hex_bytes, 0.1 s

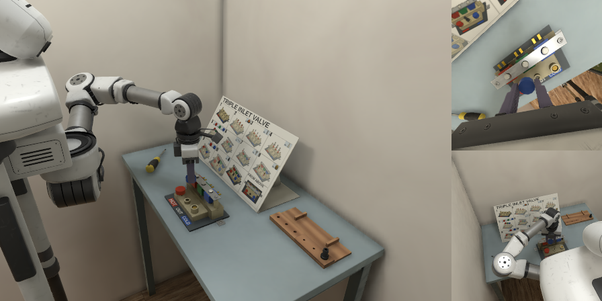R -101 540 850, 1 100 0, 15 0 -99, 32. Base. Camera 646, 1 47 88, 100 -1 0

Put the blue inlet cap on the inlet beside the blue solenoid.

7E68EF8487FF7FF6CBC4D800800800
